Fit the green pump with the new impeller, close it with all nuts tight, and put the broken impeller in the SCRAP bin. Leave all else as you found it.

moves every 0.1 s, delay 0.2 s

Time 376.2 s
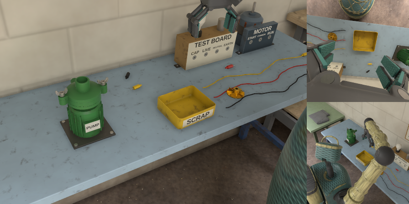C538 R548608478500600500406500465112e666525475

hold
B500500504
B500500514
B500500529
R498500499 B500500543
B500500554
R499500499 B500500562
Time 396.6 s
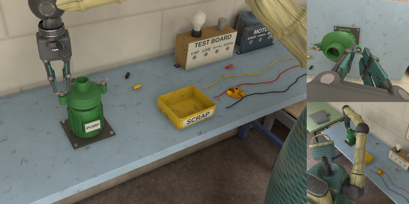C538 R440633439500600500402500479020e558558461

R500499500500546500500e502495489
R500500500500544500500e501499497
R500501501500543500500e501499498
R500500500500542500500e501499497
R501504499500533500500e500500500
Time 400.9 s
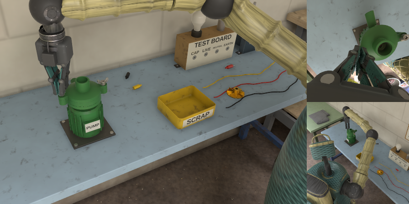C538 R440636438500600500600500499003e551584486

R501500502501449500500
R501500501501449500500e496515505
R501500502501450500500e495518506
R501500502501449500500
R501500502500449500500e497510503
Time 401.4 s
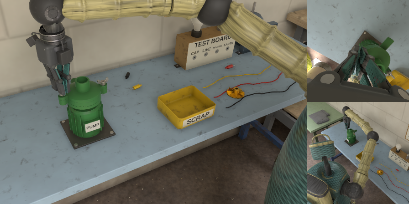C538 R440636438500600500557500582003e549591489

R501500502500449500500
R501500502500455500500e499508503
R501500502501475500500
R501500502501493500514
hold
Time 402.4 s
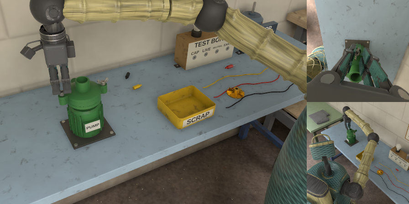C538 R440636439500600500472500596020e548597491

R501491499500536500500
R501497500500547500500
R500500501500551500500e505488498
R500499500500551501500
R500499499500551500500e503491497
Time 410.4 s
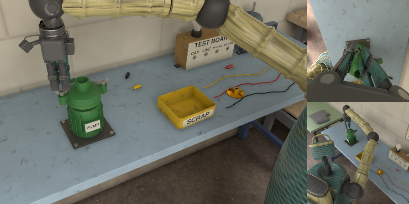C538 R440633439500600500495500600020e548594489

R500499501500553500500
R500501501500552500500
R500499499500552501500e504487492
R501499498500552501500
R500500500500552500500e503488491
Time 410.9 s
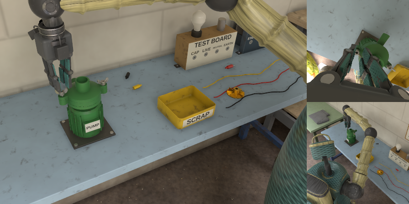C538 R440632439500600500581500558020e553577482

R500499500500553500500
R500499500500554500500
R501499499500554500500e504487488
R500499499500554500500
R500500500499554500500
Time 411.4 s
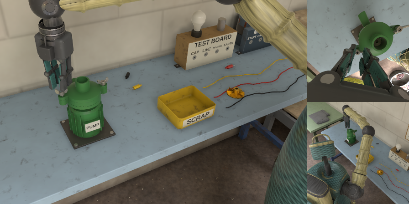C538 R441632439500600500593500462020e555569476

R500500500500553500500e504488487
R500506500500538500500e500498496
R499513500500519500500e498504503
R500511500500507500500
hold
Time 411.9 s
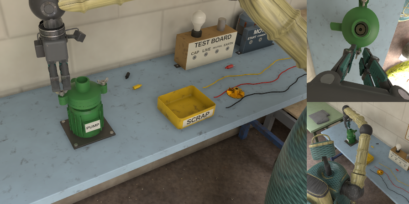C538 R440634439500600500532500405020e556564471

R501499499
hold
hold
hold
R500499500500500500480
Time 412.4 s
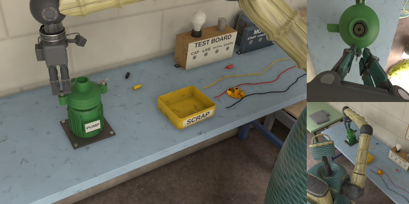C538 R440636439500600500529500404020e556564471

hold
hold
hold
hold
hold
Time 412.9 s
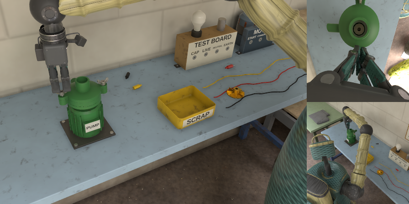C538 R440636439500600500529500404003e556564471

R500500500500494500500
R500500501500481500500
R500500501500472500500
R500500501500469500500
R500498501500474500500e498508508
R500496500500487500500
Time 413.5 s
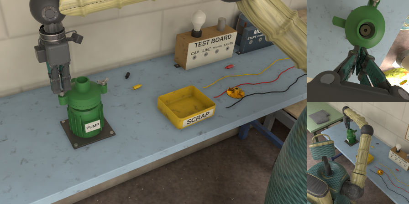C538 R440636439500600500556500417003e556566473

R500495500
hold
hold
hold
R500491499
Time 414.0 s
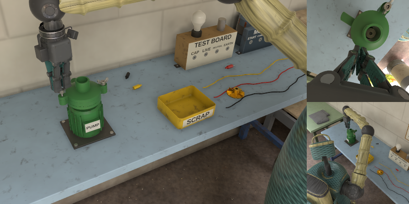C538 R440634439500600500570500429003e555568475

R500483497
R499483492500501501500
R498489486500502500500
R497496481500502500500
R496503476500502500500e493503486
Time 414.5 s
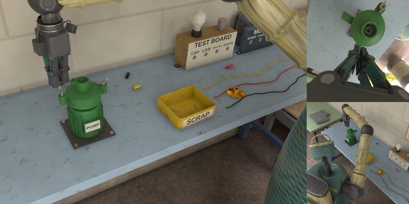C538 R440629436500600500569500428003e556566473

R496509471500503500500e491505484
R495513469500504500500e490506482
R495515470500505500500e490506483
R496517474500504500500e491506485
R497518478500504500500e493507487
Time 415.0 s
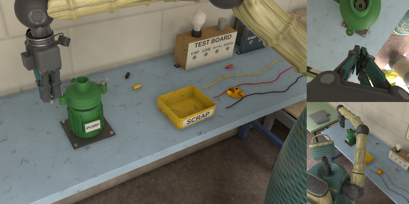C538 R437632422500600500565500424003e551567464

R497520480500504500500e493508489
R497522483500504501500
R498525484500504501500
R498527486500504500500
R498529488500504500500
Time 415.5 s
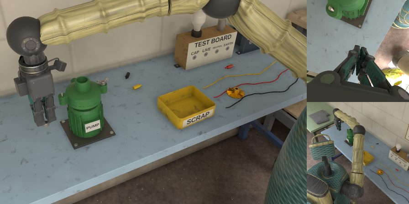C538 R435644411500600500558500419003e547571457

R498533491500504500500
R499535492500504500500e492515499
R499536494500504500500
R499536497500504500500
R500532498
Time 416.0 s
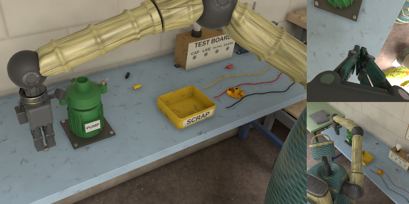C538 R434661405500600500552500415003e542577454

R501526498500501501500
R500519500500501501500e496511506
R500511501e496512508
R500506501
hold
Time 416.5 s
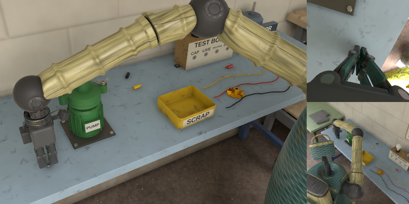C538 R434676404500600501549501413003e539584454

hold
R500500500500500500514
hold
hold
hold
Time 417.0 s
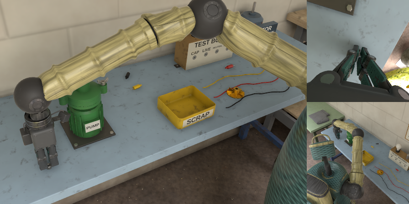C538 R434677404500600500549500413016e539586455

R500492500500502500500
R501478500500507500500
R501466500500515500500
R502460501499523500500e507484500
R503458503499531500500e507486506
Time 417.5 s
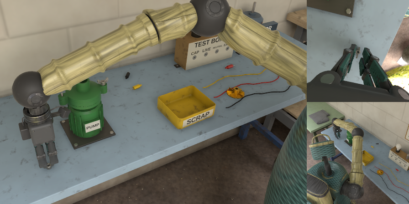C538 R434671404500600500542500409020e540583455

R504457507500537500500e511479500
R506457509500540499500e514473494
R508460509500540499500e516473494
R508466513500538500500
R509471514500536500500
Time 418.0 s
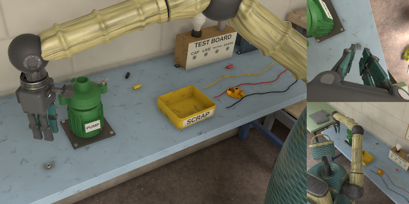C538 R437648407500600500478500402020e546571454

R510474514500534500500
R511477516499533500500e516479501
R512480520499534500500e517480504
R514482523500536500500e519478503
R516485524500536499500
